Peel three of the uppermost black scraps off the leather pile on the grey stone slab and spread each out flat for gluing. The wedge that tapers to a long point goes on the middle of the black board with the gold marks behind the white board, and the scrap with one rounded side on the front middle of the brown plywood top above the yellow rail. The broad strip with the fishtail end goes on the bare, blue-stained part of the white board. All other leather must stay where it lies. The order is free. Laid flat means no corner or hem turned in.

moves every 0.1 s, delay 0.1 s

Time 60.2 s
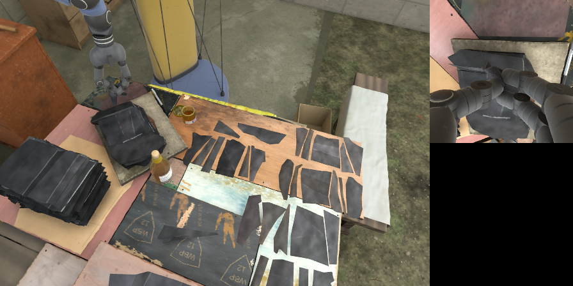C558 R414697430496598482588512545000t500491673i515509677m485504675e315582454

hold
Rt500521489
hold
hold
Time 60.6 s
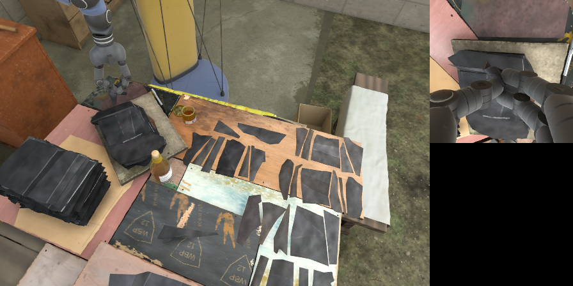C558 R414697431496598482588512545000t500492673i515509677m485501674e315582455

Ri500478490m500489494
hold
Rm500489494
hold
R504497499t500517491i500481491m500492496
R513494494499502499500t500513494i500485493m500495498
R523490488497504498500t500510496i500487495m500497499
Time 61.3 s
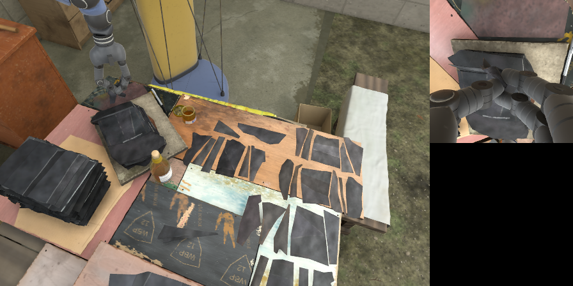C558 R415697430496598482589512545000t500492673i515509678m485501674e317581452

R533486482495506497500t500508496i500488495m500498499
R541483478494507496500t500507497i500489495m500498499
R545483476494507496500i500489495m500499499
R546486476494507496500t500506498i500489496m500499500e538489467
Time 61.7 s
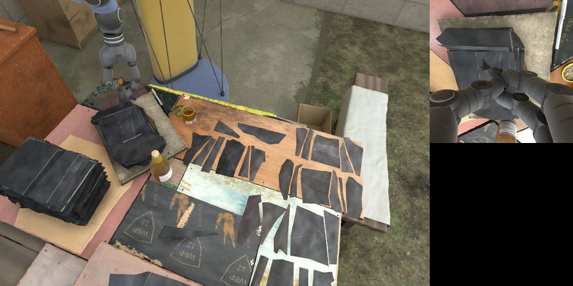C558 R429692422499597476593510536000t500492674i515510678m485502675e329579440

R547489476493507496500i500490496e541488467
R548491476493507496500t500505498e543489469
R548495478493508496500
R549498477493508495500
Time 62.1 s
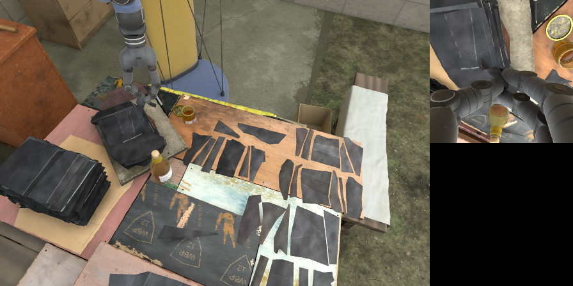C558 R449688411501594467596508525000t500491674i515509679m485504676e350574425

R548502478494507495500i500490496
R547503477493507496500e546499477
R545504474493507496500e547499479
R543506469495507496500e541500484
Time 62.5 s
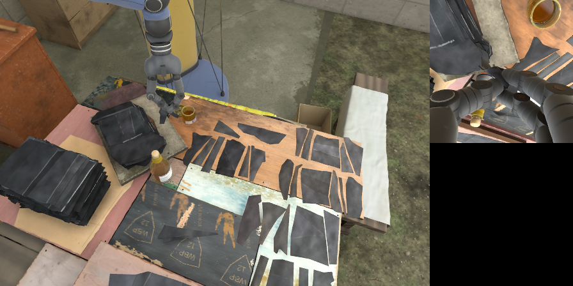C558 R469689400502591459599504514000t500491675i515509679m485504676e371572414

R537508464500507497500e531506489
R533505458505507497500e524503492
R527508455509506498500e522502493
R522508452512505499500
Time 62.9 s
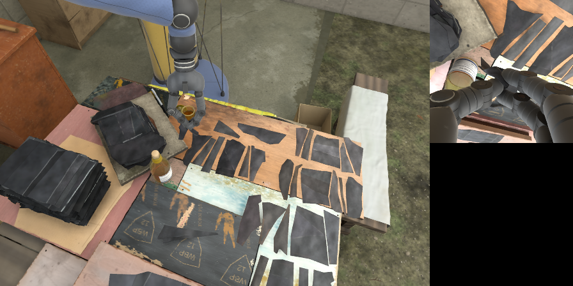C558 R484693384501592461600500503000t500491675i515509679m485504676e385573410

R518509451513505499500
R515510449513505499500
R515510449513504499500e534508493
R514512452513504499500e539509492
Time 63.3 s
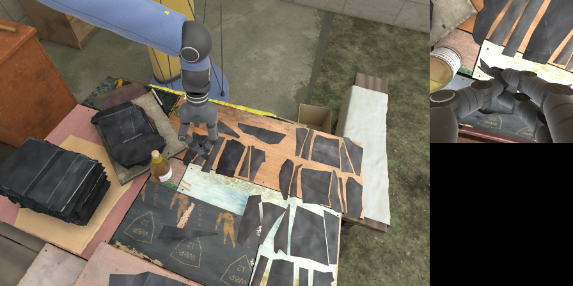C558 R492698363499598480600500496000t500491675i515509679m485504676e397575407

R514514459512505499500e544513493
R512516470509504499500
R510517483507503499500
R506514494504502500500
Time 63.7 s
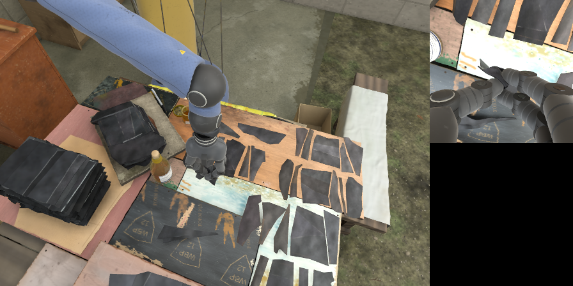C558 R498705348500600497600500490000t500491675i515509679m485504676e413581405

R503507500
hold
hold
R500499502500500500500
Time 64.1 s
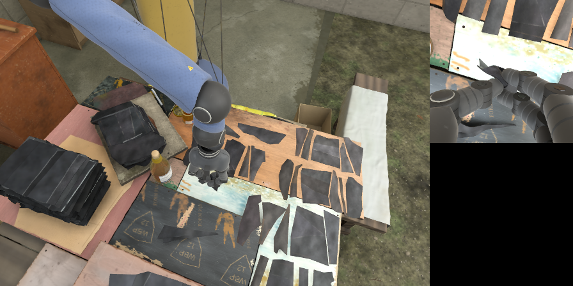C558 R499708347499600500599501489000t500491675i515509679m485504676e415582405

R500499501
hold
hold
hold
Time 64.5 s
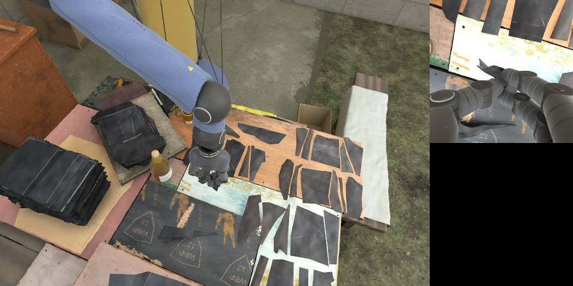C558 R499708347499600500599501489000t500491675i515509679m485504676e415582405

R508504500500500501500
R516511498500500502500
R522516497500500503500
R521517496500500504500
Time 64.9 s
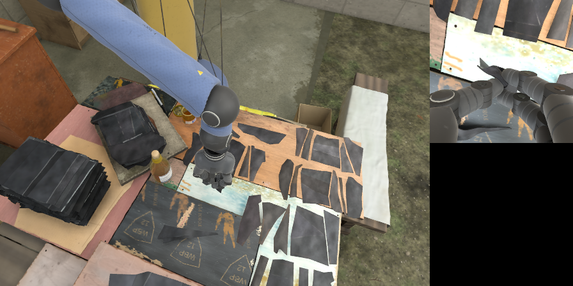C558 R504713346497600501599503489000t500491675i515509679m485504676e425585405

R518517497500500503500
R513518498
R505517499499500499500
R500516501499500497500
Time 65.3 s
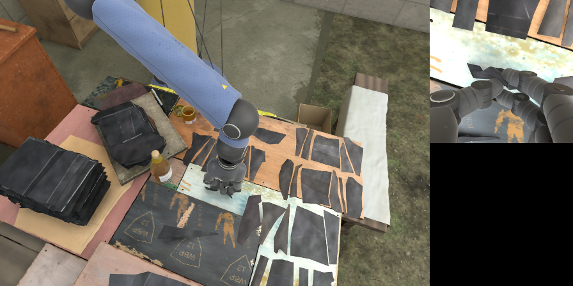C558 R510721344495600501599505489000t500491675i515510679m485503676e435591406

R496515502499500496500
R495513502499500496500
R497508502
R499502502
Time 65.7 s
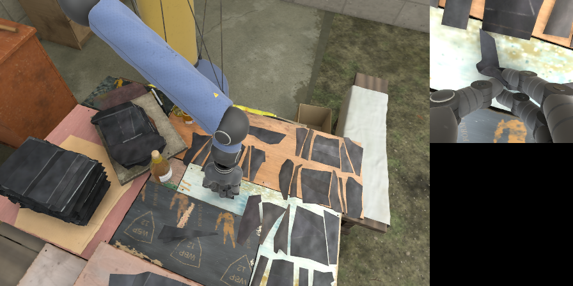C558 R509727344499600500599501489000t500491675i515509679m485503676e431594406

hold
hold
R500491502497505504500
R501483502494511508500e520492500
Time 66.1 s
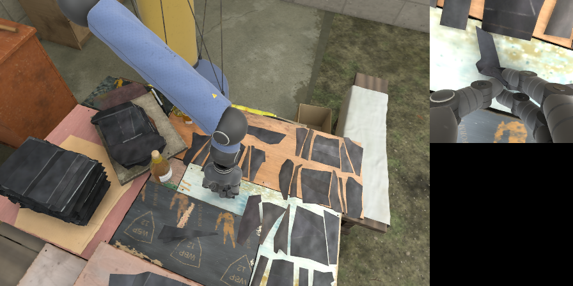C558 R508726344497600499599502486000t500491675i515509679m485503676e431594406

R503477502493513511500
R501477502494514512500
R499478501494514512500e538491504
R497480500494514512500e542487506
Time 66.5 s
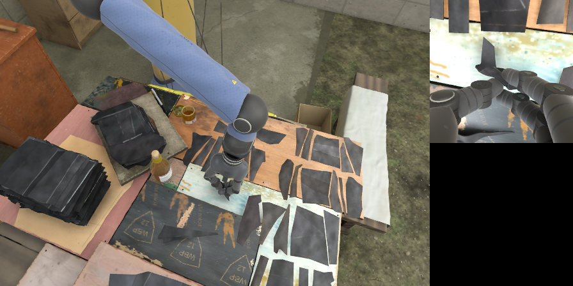C558 R508718344481598492593515467000t500491675i515509679m485503676e441588406

R495480499493514512500e543486507
R493481498493513512500e544490508
R491482498494513512500e546493510
R491483497494512511500e544495511
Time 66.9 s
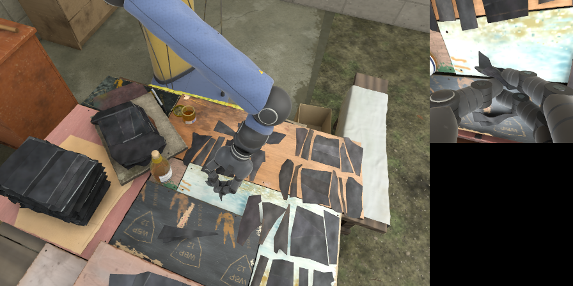C558 R505711343464593489581525448000t500491675i515509679m485503676e456581408

R494489498496508507500e531501508
hold
R498498502
hold
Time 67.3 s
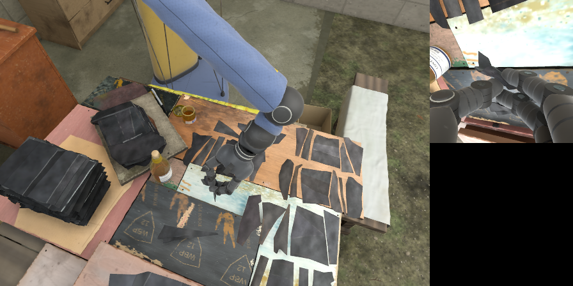C558 R503708342458590489576528441000t500491675i515509679m485503676e462580410

hold
R493503498
R485508494
R479512492
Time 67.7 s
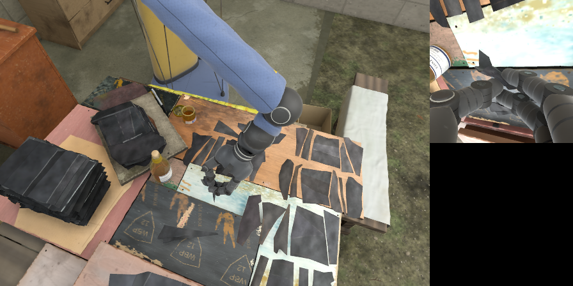C558 R500710341458590489576528441000t500491675i515509679m485503676e460581410

R481512493
R493512499
R509511505
R519510509
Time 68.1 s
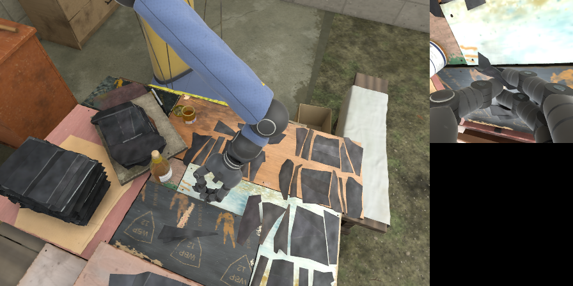C558 R497716339458590489576528441000t500491675i515509679m485503676e460585410

R520509509
R519508509
R517508509499499499500
R513508507498499495500
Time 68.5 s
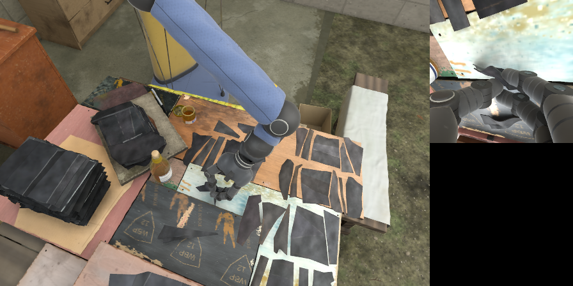C558 R505721342458590488576528442000t500491675i515509679m485503676e466590412

R511506506497500491500
R509505505497500488500e472495491
R509505505498500488500
R506503504499500492500
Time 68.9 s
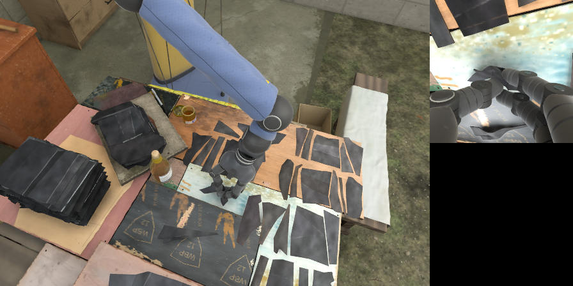C558 R510724344471594485579515441000t500491675i515509679m485503676e456587409

R503500502499500496500
R501498501
hold
hold
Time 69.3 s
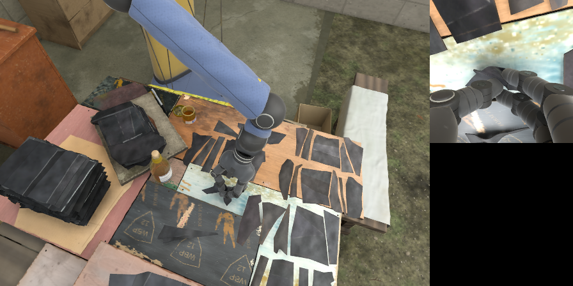C558 R511725344474595484580512441000t500491675i515509679m485503676e453587408

hold
R499497501
hold
R499498501
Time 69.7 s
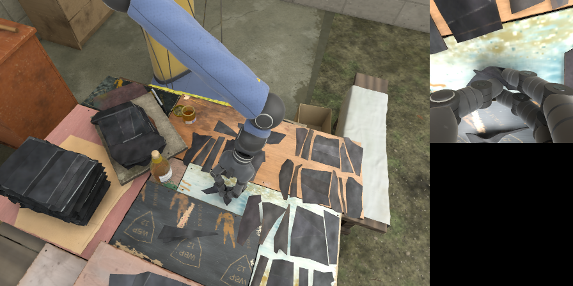C558 R510724344474595484580512441000t500491675i515509679m485503676e452586408

hold
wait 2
R498502502499498493500
R496506502498497487500t500505498i500491496m500499499
R494504502498498489500t500496500i500501498m500508501
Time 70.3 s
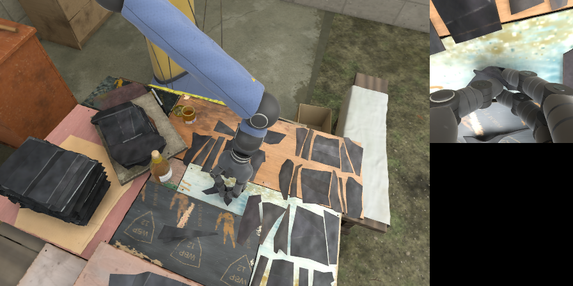C558 R509726344482597482582504442000t500491675i515509679m485503676e443586406

Rt500479502i500518500m500518502
Rt500475502i500528500m500534503
R501499501500500500500t500470501i500530500m500533502
Ri500521499m500525500
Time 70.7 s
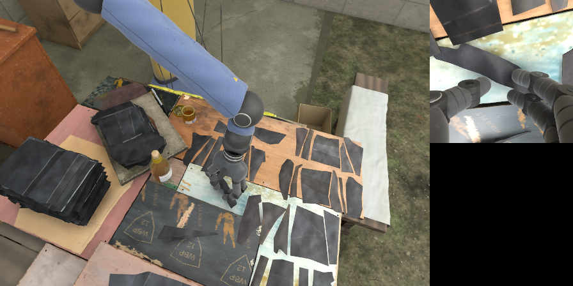C558 R510727344487597481582500443044t500466677i515533679m485531679e439586406

R499498501t500490500i500509500m500511500
Rt500498500i500502500m500503500
hold
hold
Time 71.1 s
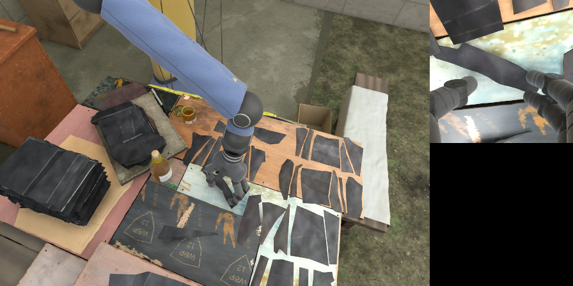C558 R510726344487597481582500443063t500457677i515542678m485542678e438586406

R500498501
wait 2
R499497503500507499500
R499495505500514498500
R498494506500518498500
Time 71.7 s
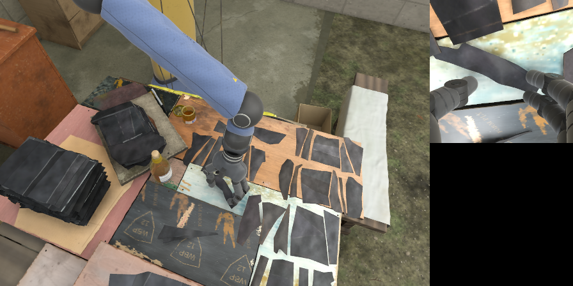C558 R509726345487598482578500438063t500457677i515542678m485542678e438586406

R498495506500518498500e503505501
R499496506500518498500
R499496506500518498500
R499497505500518498500
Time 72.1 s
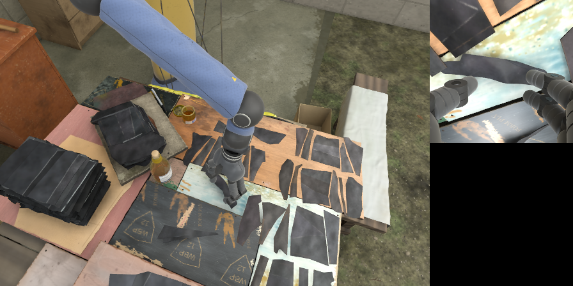C558 R509725347486598486560497420063t500457677i515542678m485542678e437588406

R498498504500517498500
R499501504500512499500
R499504504500507499500
R499508503
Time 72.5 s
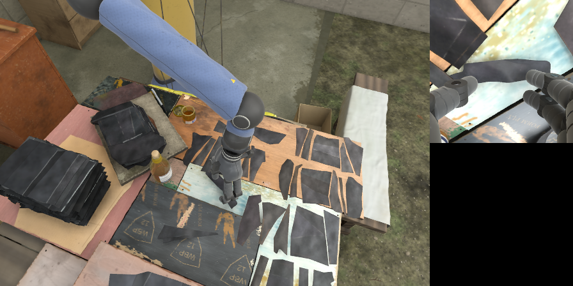C558 R508725348485598489542496409063t500457677i515542678m485542678e436590406

R499509502
R500506502
hold
Ri500499500
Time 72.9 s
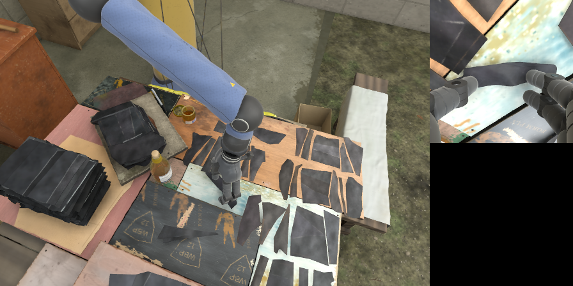C558 R508727348485598490540496409063t500457676i515542678m485542678e437592406

hold
R500503501
R499502500500496500500
R499501499499492500500i500499500
R498501498499489500500
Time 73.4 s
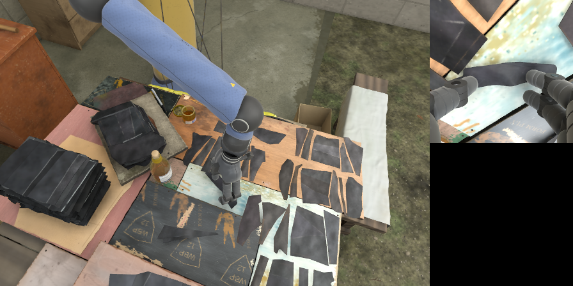C558 R508728348486598490543497410063t500456676i515542678m485542678e436592406

R497500498499486500500e498497499
R497500497499485500500t500501501
R497501497499484500500
R497501497500484500500
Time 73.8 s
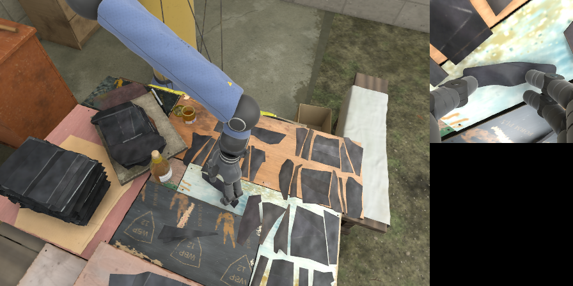C558 R507727346488598487559497420063t500457677i515541678m485542678e435589405

R496501497500485500500t500501500
R497501497499485500500i500500501
R497501497499485500500e496497500
R497501497499484499500
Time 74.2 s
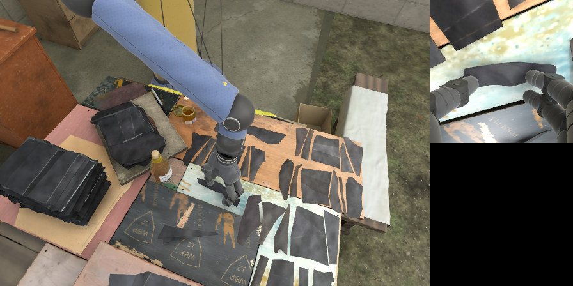C558 R506727345490598485575497434062t500458677i515541678m485542678e432587405

R497500498500485500500
R498498499500490500500
R499494500t500496500i500503500m500503500
R499487501t500490500i500508500m500507500
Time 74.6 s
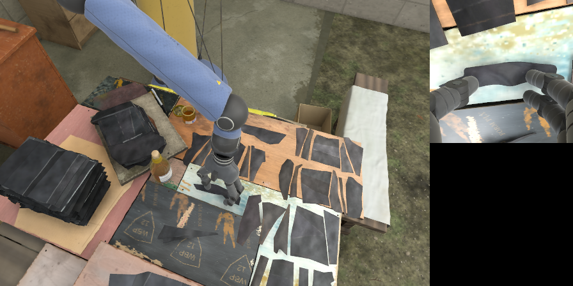C558 R506727343494598484585497447062t500458677i515542679m485542678e429585405

R500479502t500492500
R501474502
R501473502i500502500e501487499
R501475501
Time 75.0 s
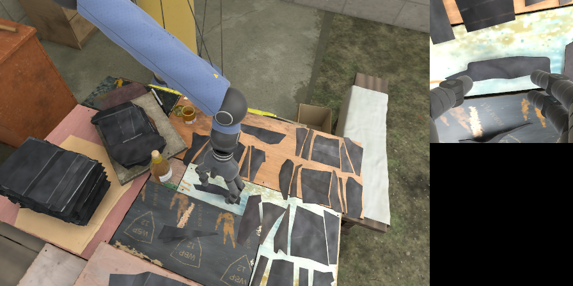C558 R506719344494598483585496448077t500450677i515549678m485548678e427580405

R500480501
R499488501
hold
hold
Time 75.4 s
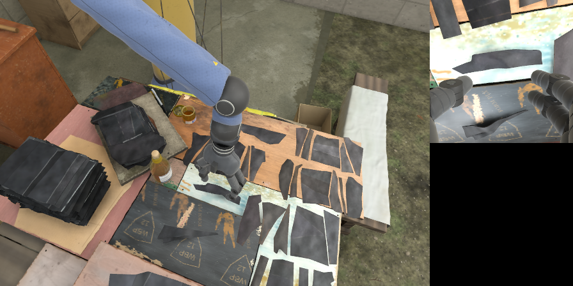C558 R505713344494598483585496448077t500450677i515549678m485548678e426577405

hold
R495499494499498500500t500504500i500496500m500496500
R488500486499496500500t500512500i500488500m500488500
R481501477498494500500t500512500
